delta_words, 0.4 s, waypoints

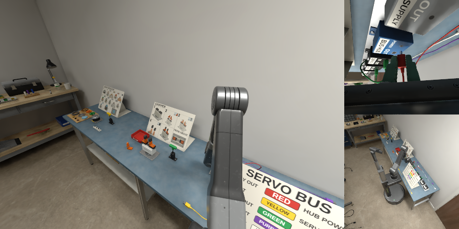R 381 673 501, 70 71 -7, 10 0 100, 15. Base. Camera 755, 0 50 87, 100 0 0

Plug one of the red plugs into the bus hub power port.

R left 1 down 5 away 1 tipaway 0 close 15
